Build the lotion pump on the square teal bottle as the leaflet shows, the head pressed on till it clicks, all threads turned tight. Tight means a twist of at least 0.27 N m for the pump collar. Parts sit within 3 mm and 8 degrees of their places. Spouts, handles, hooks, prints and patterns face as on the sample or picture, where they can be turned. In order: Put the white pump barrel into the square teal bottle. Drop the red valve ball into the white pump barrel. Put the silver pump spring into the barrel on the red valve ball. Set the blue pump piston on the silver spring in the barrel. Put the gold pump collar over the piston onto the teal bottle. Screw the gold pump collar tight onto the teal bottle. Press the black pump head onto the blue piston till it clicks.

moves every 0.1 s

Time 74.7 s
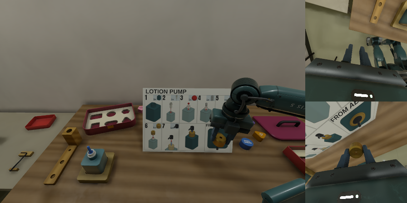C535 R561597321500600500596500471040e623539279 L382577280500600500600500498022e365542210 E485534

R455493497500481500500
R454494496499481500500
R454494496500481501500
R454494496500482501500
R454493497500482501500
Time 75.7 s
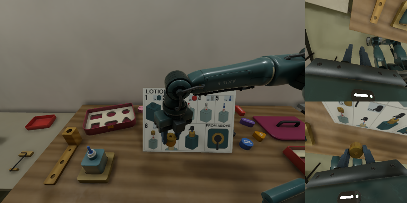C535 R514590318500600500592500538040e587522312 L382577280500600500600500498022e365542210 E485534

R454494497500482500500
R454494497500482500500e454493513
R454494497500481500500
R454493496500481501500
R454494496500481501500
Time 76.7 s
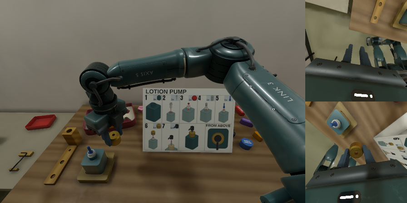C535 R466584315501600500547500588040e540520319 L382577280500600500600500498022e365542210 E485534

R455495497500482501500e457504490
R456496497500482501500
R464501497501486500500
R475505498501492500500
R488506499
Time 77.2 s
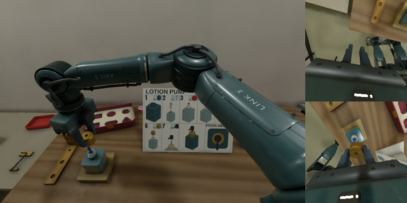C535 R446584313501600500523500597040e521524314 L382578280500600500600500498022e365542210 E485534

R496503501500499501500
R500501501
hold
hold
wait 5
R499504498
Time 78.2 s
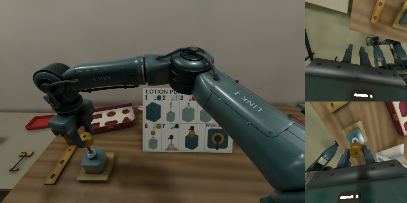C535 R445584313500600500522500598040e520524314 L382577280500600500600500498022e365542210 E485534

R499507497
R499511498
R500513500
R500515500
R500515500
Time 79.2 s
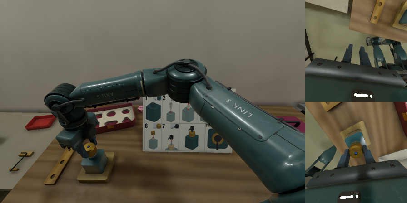C535 R445598313500600500522500598040e519531315 L382577280500600500600500498022e365542210 E485534

R500512500
R500511500
R500508500
R501505500
hold
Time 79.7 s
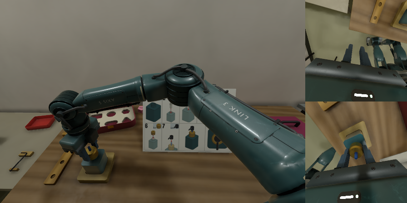C535 R444602313500600500522501598040e519534315 L382577280500600500600500498022e365542210 E485534

R500502500
hold
R501502500501502500500
R501502500501510500500
R501502500501522500500
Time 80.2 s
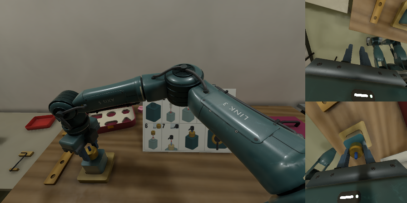C535 R444602313500600500527501596040e519534315 L382578280500600500600500498022e365542210 E485534

R501502500500536500500
R501502500500547500500
R501502500500553500500e498492498
R501502500501555500500
R501502500501555500500
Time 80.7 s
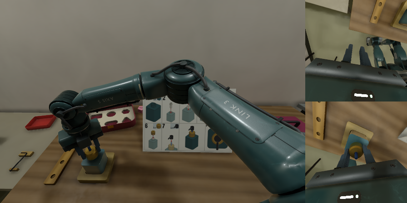C535 R444602313500600500588501548040e518531314 L382577280500600500600500498022e365542210 E485534

R501502500500555500500
R501502500500554500500
R501502500500554500500
R501502500500554500500e496490496
R501502500500555500500
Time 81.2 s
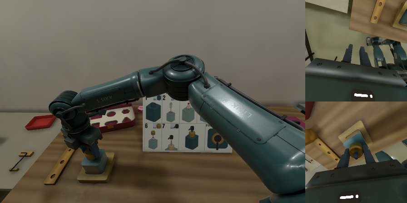C535 R444602313500600500590500456040e517527313 L382577280500600500600500498022e365542210 E485534

R501501500500555500500
R501501500500555500500
R501501500500554500500
R501501499500554500500
R501501499500554500500
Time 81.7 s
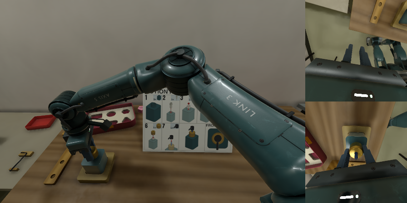C535 R444603313500600500515500401040e516523311 L382577280500600500600500498022e365542210 E485534

R501501499500554500500
R501501499500554500500
R500501499500555500500e496489493
R500501499500554500500
R500501499500554500500e498496497
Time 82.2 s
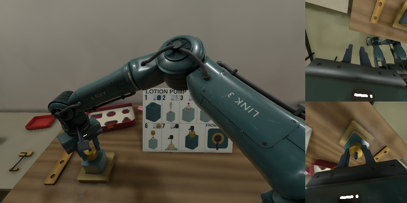C535 R444603313500600500427500432040e514519308 L382577280500600500600500498022e365542210 E485534

R501501499500554501500
R501501500500554501500e502501502
R500501500500553500500
R500501500500554500500e500503501
R500501499500554500500
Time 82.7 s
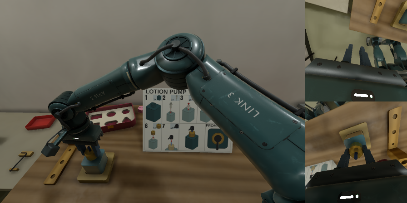C535 R444603313500600500402500521040e514518308 L382577280500600500600500498022e365542210 E485534

R500501500500554501500e502502502
R500501500500554501500
R500501500500552500500
R500501500500543500500
R500501499501532500500
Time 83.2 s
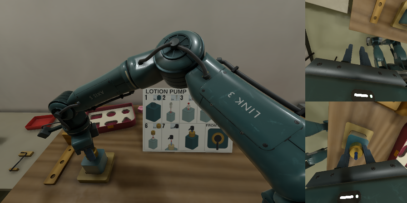C535 R444603313500600499456501590040e513517307 L382577280500600500600500498022e365542210 E485534

R500501499501517500500
hold
R501501500500501500500
hold
R501501500500499500510
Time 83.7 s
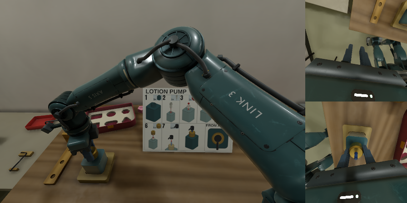C535 R444603313500600500471500596040e513516306 L382577280500600500600500498022e365542210 E485534

hold
hold
hold
R499499500500498500500
R499499500500489500500
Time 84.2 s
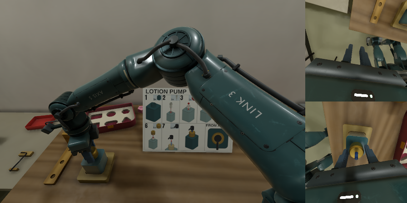C535 R445603313500600500469500595050e513516306 L382577280500600500600500498022e365542210 E485534

R500500500500477500500
R500500500500461500500
R500500500500449500500
R500500500500444500500
R500500501500443500500
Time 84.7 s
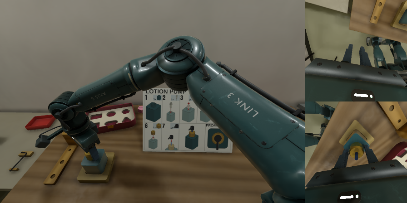C535 R444603313500600500415500552050e514520309 L382577280500600500600500498022e365542210 E485534

R500500500501443500500
R500500500501443500500
R500501500500443500500
R500500501500443500500
R500500500500442500500
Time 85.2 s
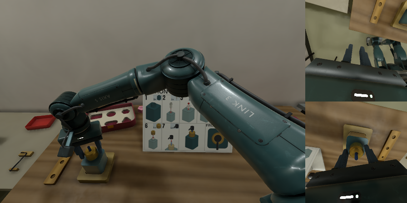C535 R444603313500600500411500455050e517525312 L382577280500600500600500498022e365542210 E485534

R500500499500442500500
R500501500500443500500
R500500501500443500500
R500500500500443499500
R500500500501443500500
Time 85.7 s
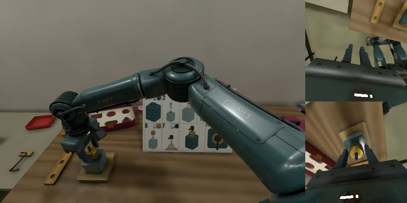C535 R444603313500600500492500400050e518530314 L382577280500600500600500498022e365542210 E485534

R500500499500442500500
R500500500500442500500
R500500500500443500500
R500501500500443500500
R500500500500442500500e499501500
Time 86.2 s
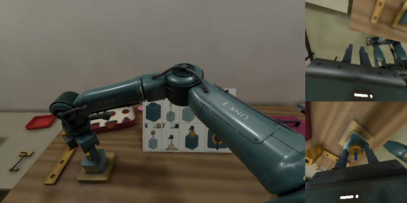C535 R444603313500600500581500441050e519534315 L382577280500600500600500498022e365542210 E485534

R500500501501442499500
R500500500501443499500
R500500500500443500500
R500500500500442500500
R500500500500442500500
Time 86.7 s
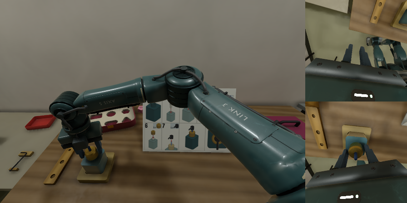C535 R444603313500600500592500539050e519535315 L382577280500600500600500498022e365542210 E485534

R500500500500443499500
R500500500500445499500
R500500500500454500500
R500500500500466500500
R500500500500481500500
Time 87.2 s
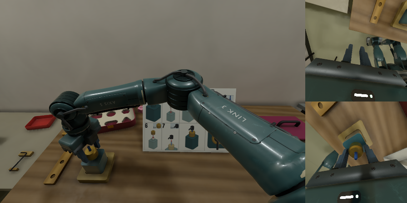C535 R445603313500600500530500595050e519537316 L382577280500600500600500498022e365542210 E485534

R500500500
hold
R500500500500501500481
hold
hold
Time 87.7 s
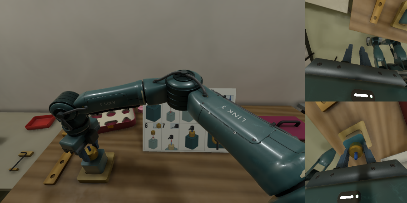C535 R444603313500600500525500597040e519537316 L382577280500600500600500498022e365542210 E485534

hold
hold
hold
R500500500500511500500
R500500500500523500500
R500500500500538500500
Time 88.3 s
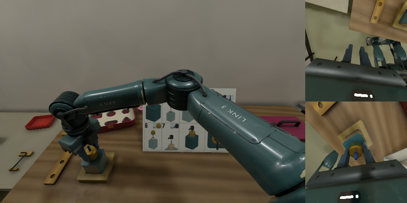C535 R444603313500600500539500592040e519537316 L382577280500600500600500498022e365542210 E485534

R500500500500548500500
R500500500500553500500
R500500500500555500500
R500500501500555500500e501493499
R501500501500555500500
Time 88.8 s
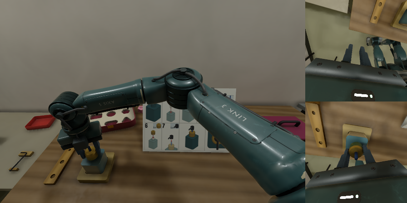C535 R444603313500600500597500525040e519535315 L382577280500600500600500498022e365542210 E485534

R501500500500555500500
R501501500500555500500
R501501500500554500500
R501501500500555500500
R501501500500555500500
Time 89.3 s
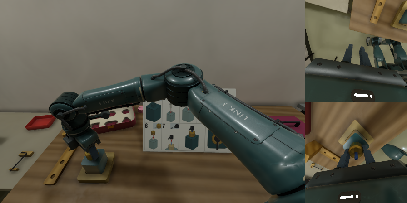C535 R444603313500600500575500434040e518533315 L382577280500600500600500498022e365542210 E485534

R501501500500555500500
R501501500500554500500e499492498
R501501500500554500500
R501501500500555500500
R501501499500555499500
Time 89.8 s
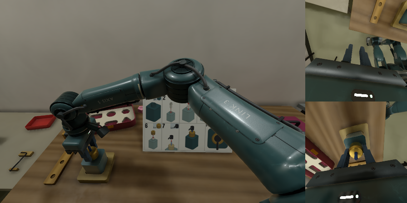C535 R444603313499600499487499401040e518530314 L382577280500600500600500498022e365542210 E485534

R501501499500555499500
R501501499500555500500
R501501500500554500500
R501501499500554500500
R501501499500555499500e496489495
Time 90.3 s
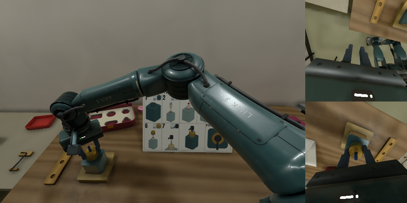C535 R444603313499600499411499455040e517527313 L382577280500600500600500498022e365542210 E485534

R501501499500555500500
R501501499500555500500
R501501499500555500500
R500501499500554499500
R500501499500555499500
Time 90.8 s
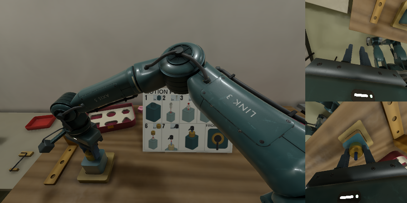C535 R444604313500600500413500549040e515522310 L382578280500600500600500498022e365542210 E485534

R500501499500555500500
R500501499500553500500
R500501499500544500500
R500501499500532500500
R500501499500517500500
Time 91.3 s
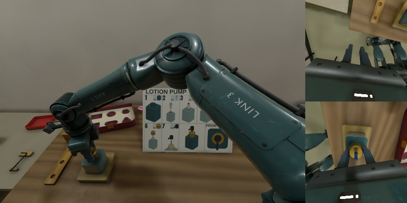C535 R445604313500600500477500597040e513518308 L382578280500600500600500498022e365542210 E485534

R500501499500506500500
hold
hold
R500501500500499500510
hold
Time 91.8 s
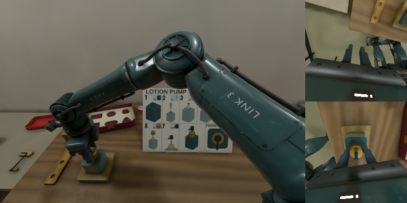C535 R445604313500600500483500598048e513517307 L382578280500600500600500498022e365542210 E485534

R500500500
hold
R500499500500494500500
R500500500500484500500
R500500500500470500500
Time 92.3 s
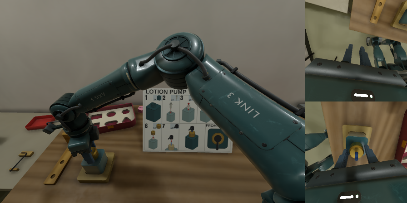C535 R445604313500600500468500595050e513518308 L382578280500600500600500498022e365542210 E485534

R500500501500457500500
R500500500500449500500
R500500501501446500500
R500500500501445500500
R500500500500445500500
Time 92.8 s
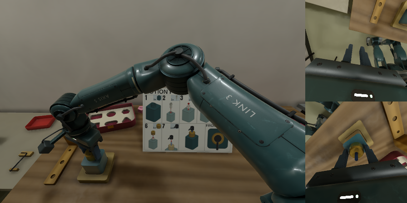C535 R445604313500600500405500532050e516523311 L382578280500600500600500498022e365542210 E485534

R500500500500445499500
R500500501500445500500
R500500500500451500500
R500500500500462500500
R500500500501475500500
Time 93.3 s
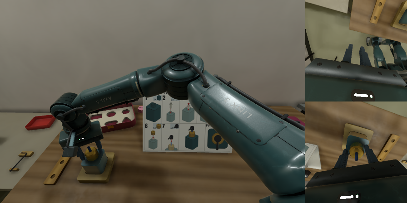C535 R445604313500600500412500452050e517527313 L382578280500600500600500498022e365542210 E485534

R500500500
hold
R500500500500500500500
R500500500500500500480
hold
hold
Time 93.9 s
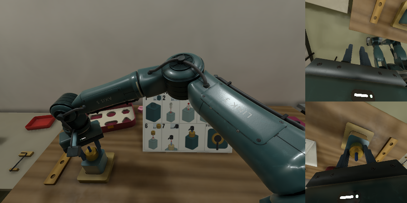C535 R444604313500600500415500447040e517527313 L382578280500600500600500498022e365542210 E485534

hold
hold
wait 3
R500500500500511500500
R500500500500524500500
R500501500500539500500e497492496
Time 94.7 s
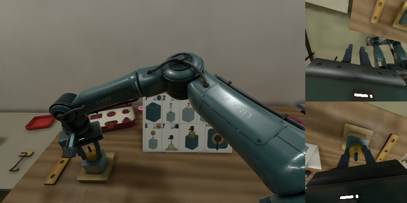C535 R444604313500600500408500461039e517527313 L382578280500600500600500498022e365542210 E485534

R500501500499549500500
R501501500499555500500
R501501500500554501500
R501501500500545500500
R500501500500533500500
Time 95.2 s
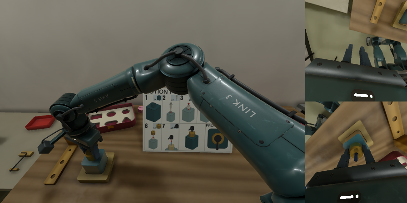C535 R444604313500600500412500547039e515522311 L382577280500600500600500498022e365542210 E485534

R500501500500518500500
hold
hold
R501501500500500500510
hold
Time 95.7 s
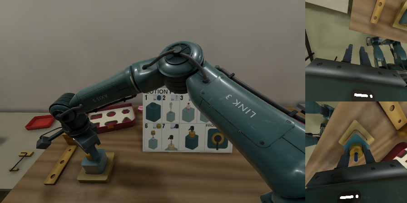C535 R445604313500600500420500560044e515522310 L382577280500600500600500498022e365542210 E485534

hold
hold
R499500500500498500500
R499500500500491500500
R500500500500482500500
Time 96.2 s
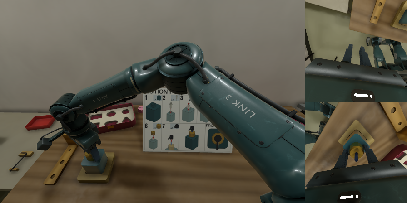C535 R444604313500600500415500553049e515522310 L382577280500600500600500498022e365542210 E485534

R500500500500471500500
R500500500500462500500
R500500500500457500500
R500499500500456500500
R501500500500457500500
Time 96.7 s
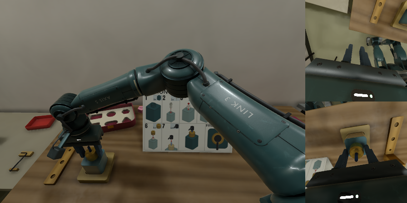C535 R444604313500600500401500487049e516525312 L382577280500600500600500498022e365542210 E485534

R500500501500458500500
R500500500500465500500
R500499500500475500500
R500500500500486500500
hold
